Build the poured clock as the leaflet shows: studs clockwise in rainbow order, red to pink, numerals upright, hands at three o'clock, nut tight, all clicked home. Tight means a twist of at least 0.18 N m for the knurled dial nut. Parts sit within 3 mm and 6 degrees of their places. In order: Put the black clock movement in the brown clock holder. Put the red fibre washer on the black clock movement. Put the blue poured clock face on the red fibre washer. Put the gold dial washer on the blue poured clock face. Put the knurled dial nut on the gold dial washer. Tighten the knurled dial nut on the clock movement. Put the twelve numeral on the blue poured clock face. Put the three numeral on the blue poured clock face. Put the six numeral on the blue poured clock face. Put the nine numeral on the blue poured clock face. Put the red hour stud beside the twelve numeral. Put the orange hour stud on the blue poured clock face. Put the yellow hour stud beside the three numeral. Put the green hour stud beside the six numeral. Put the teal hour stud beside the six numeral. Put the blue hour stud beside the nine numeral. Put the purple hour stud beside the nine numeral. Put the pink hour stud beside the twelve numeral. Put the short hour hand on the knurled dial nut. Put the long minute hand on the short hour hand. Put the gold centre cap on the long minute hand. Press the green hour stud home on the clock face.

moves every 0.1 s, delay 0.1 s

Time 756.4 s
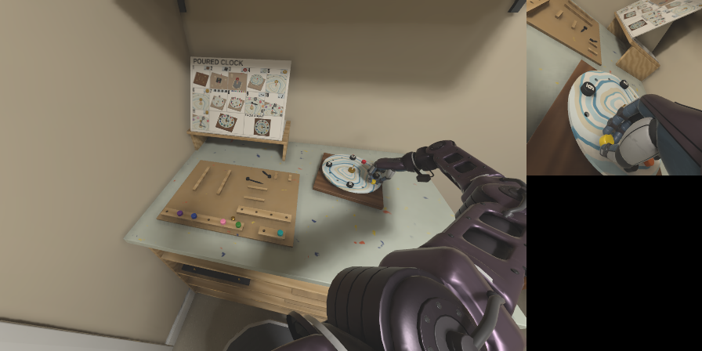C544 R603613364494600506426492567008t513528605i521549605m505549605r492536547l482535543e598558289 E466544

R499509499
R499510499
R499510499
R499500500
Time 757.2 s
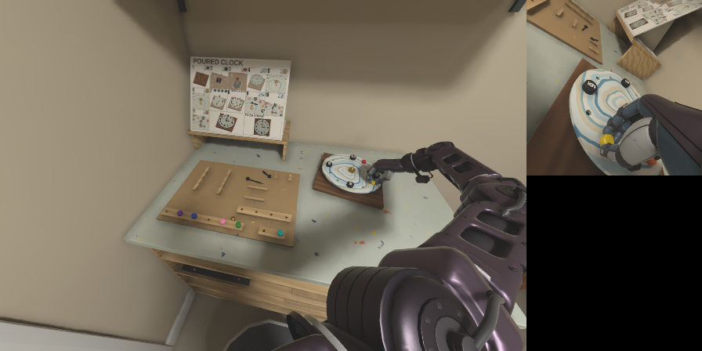C544 R603613364494600506426492567009t512528605i521550605m505549606r492536547l482535543e598558289 E466544

hold
Rt501516495i498492498m500493497
Rt500503499i500499499m500499499
Rt500498500i500502500m500502500
Rt500496500i500504500m500504500
Rt500493500i500508500m500508500r500499501l500500501
Rt500492500i499509500m500509500r500499504l501498502
Rt500491500i499505500m500506500r500499503l501498505
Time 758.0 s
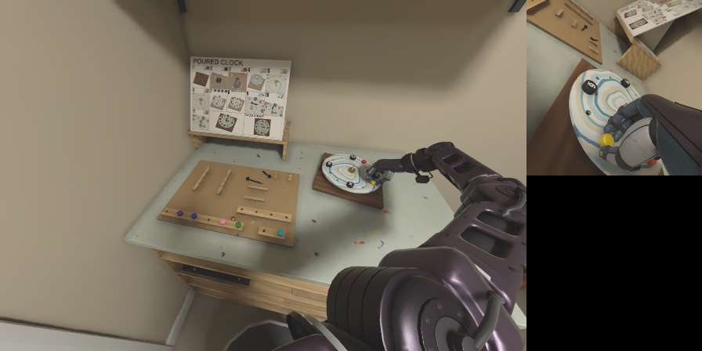C544 R603613364494600506426492567018t513525604i522555605m505555606r492536548l481535543e598558289 E466544

Rt500492500i499501500m501502500r500498503l500499503
R498498498r500499504l500500502
R498493499r500499504l500500501
R493487497500499500500t500499501l500500501
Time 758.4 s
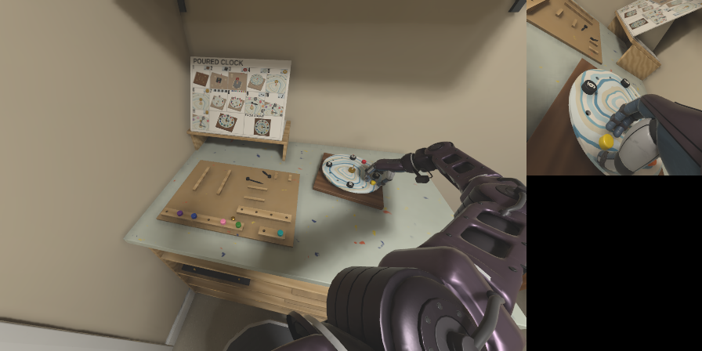C544 R603613364494600506426492567028t513518604i521558605m505559606r492534552l482533547e598558289 E466544

R479480493500497500500t500502500r500500502l500500501
R464479487500495500500t500504500l500500501
R452483484500494500500l500500501
R446491482499494500500l501500502
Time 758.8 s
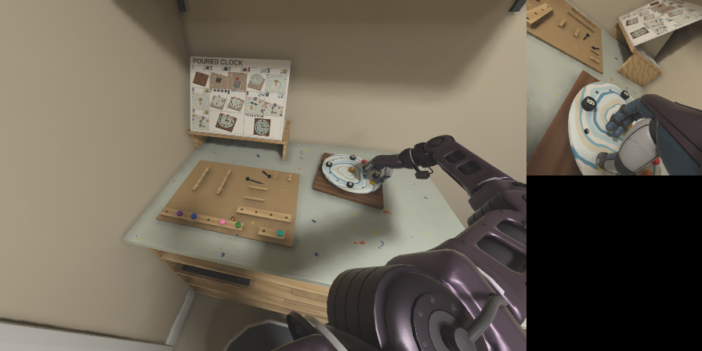C544 R594606361494600505423492563027t513519604i520558605m505559605r492534555l482533548e602558280 E466544

R442497481499493500500
R441499481500493501500
R441500481500493501500
R441500480500493501500e501499497
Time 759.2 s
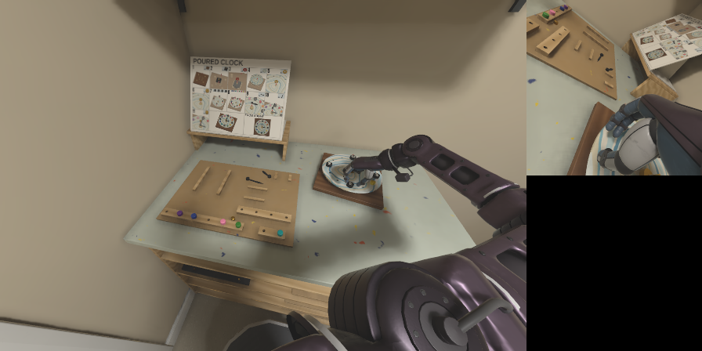C544 R572605354494600505418493556025t513520604i520558605m505559605r492534555l482533550e603556275 E466544

R441500481499493501500e499498504
R442500481499493501500e498499507
R442500481500493501500
R441500481500493501500
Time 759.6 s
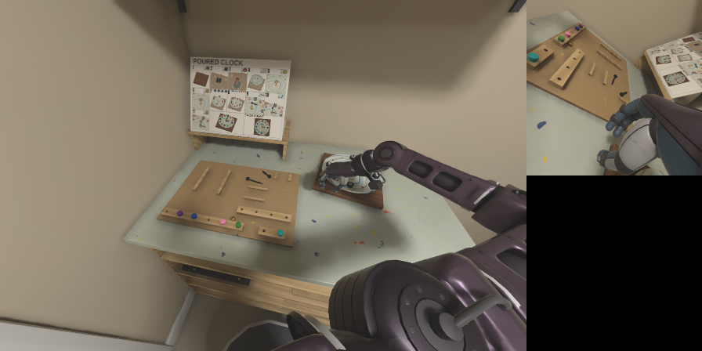C544 R549605346494600504413493548025t513520604i520558605m505559605r492534555l482533550e603556277 E466544

R441500481500493500500
R442500481500494500500
R442500481500494501500
R442500481499493501500
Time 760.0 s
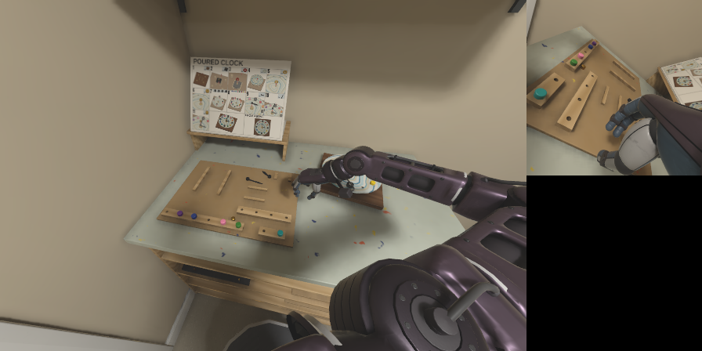C544 R526605338494600503409493540025t513520604i520558605m506559605r492534555l482533550e599553288 E466544

R441500481499493501500
R441500481500493500500
R441501480500493500500
R443504481500493500500
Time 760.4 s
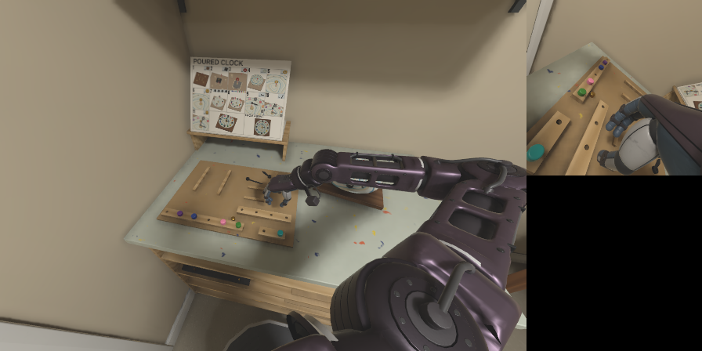C544 R501605330493600502405493530025t513520604i520558605m506559605r492534555l482533550e588552304 E466544

R444508481500494501500e458499541
R451511483500494501500e458499535
R464515487500495501500
R479515492
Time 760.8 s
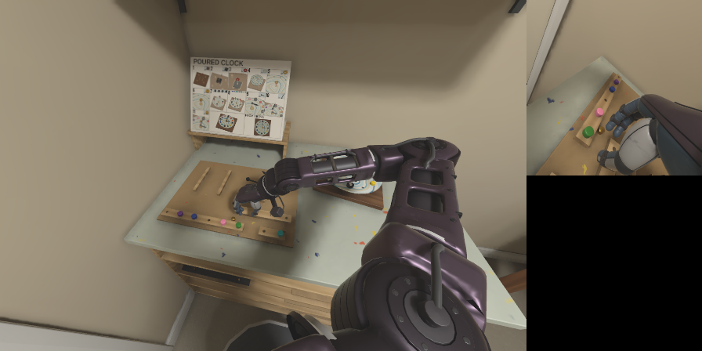C544 R483609324493600501403493523025t513521604i520558605m506559605r492534555l482533550e572552318 E466544

R491510496500499500500
hold
hold
hold
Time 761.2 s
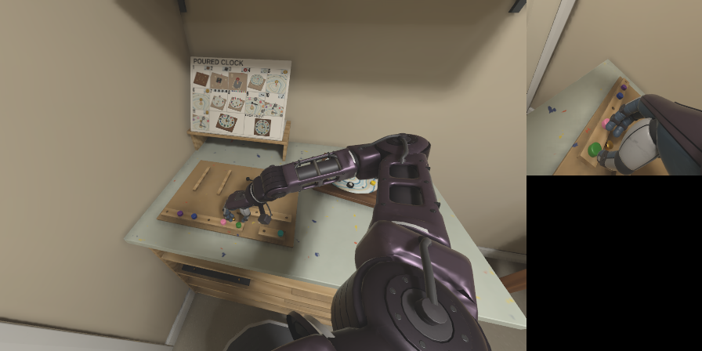C544 R479612323493600501403493521025t513521604i520558605m506559605r492534555l482533550e570553320 E466544

hold
hold
R500500499
R501500500
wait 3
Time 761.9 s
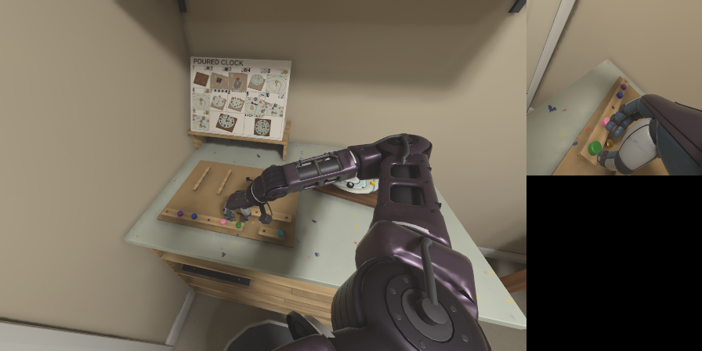C544 R480612323493600501403493521025t513521604i520558605m506559605r492534555l482533550e570553320 E466544

R498509498
R498518498501499500500
R498521498
R499516499
hold
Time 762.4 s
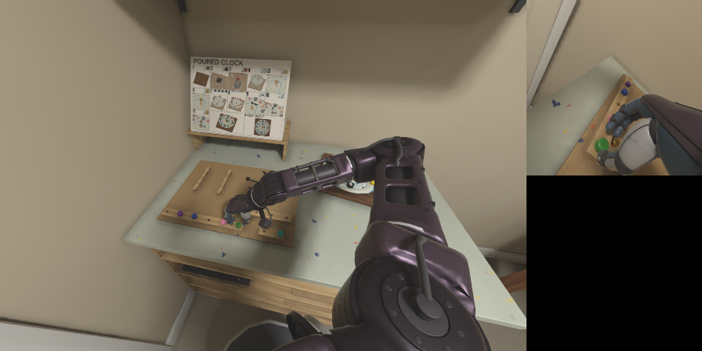C544 R479618323493600502402492520025t513521604i520558605m506559605r492534555l482533550e568556320 E466544

R500503499
hold
Rt500504500i499495500m500494500
hold
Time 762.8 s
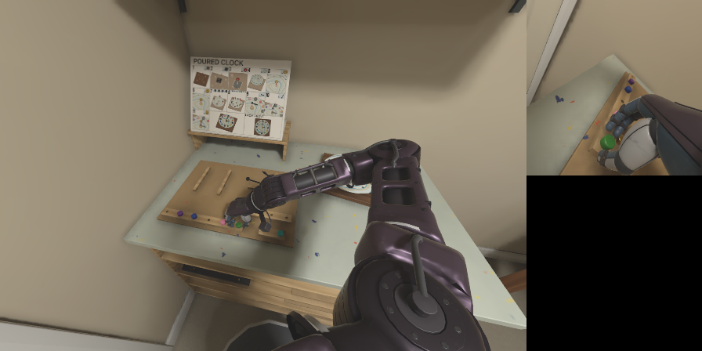C544 R479620323493600502402492520024t513521604i520558605m506558606r492534555l482533550e568556320 E466544

Rt500504500i500495500m500494500
Rt500504500i500495500m500494500
Ri500495500m500494500
Rt500499500i500495500m500494499
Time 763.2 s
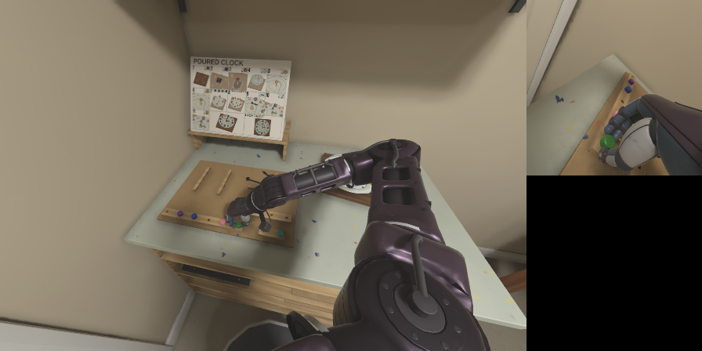C544 R479620323493600502402492520014t513525605i520551605m506551606r492534555l482533550e568556320 E466544

Ri500495500m500499499
Rt500507498i499497499m499496498
Rt501515496i499496498m499494497r500500498l500500498
Rt501517495i498494497m499491496
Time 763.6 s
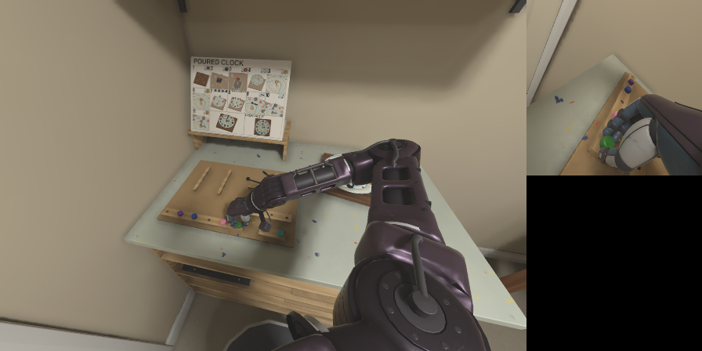C544 R479620323493600502402492520012t513525604i520549605m505549605r492534555l482533550e568556320 E466544

Rt501513497i499494498m500493497r500500497
Ri499494498l501500498
Rm500493497r500500498
Rr500500498l500500498
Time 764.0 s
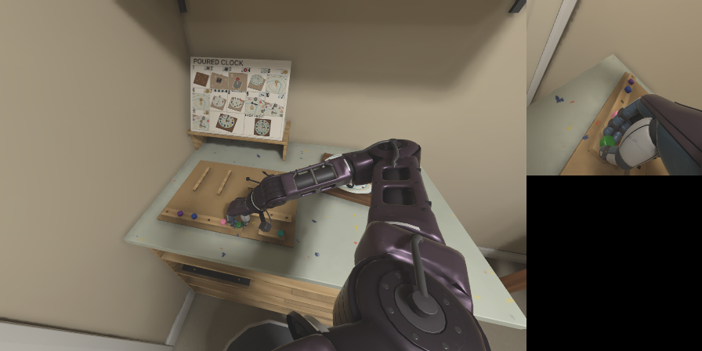C544 R479620323493600502402492520010t513526604i520549605m505549605r492533552l483533547e568556320 E466544

hold
Rr500500498l500500498
R499499499
R499497500r500500498l500501498
R499495500
R500493500
